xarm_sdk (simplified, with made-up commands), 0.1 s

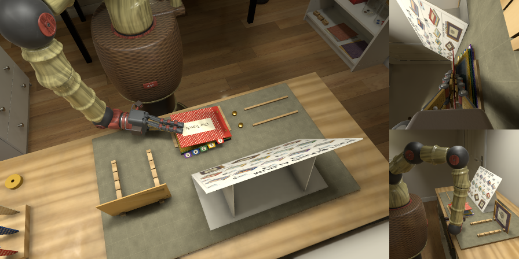R 467 58 67, 38 91 -14, 1 -15 -99, 1. Base. Camera 943 12 831, -51 11 -85, 28 96 -4
arm.set_servo_cartesian([467.3, 58.2, 66.8, -98.1, -3.7, -22.3])
arm.set_gripper_position(4)
base.move(0.0, 0.0, 0.0)

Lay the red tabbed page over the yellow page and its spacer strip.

arm.set_servo_cartesian([467.8, 58.4, 64.8, -98.1, -3.7, -22.3])
arm.set_gripper_position(0)
base.move(0.0, -0.1, 0.0)
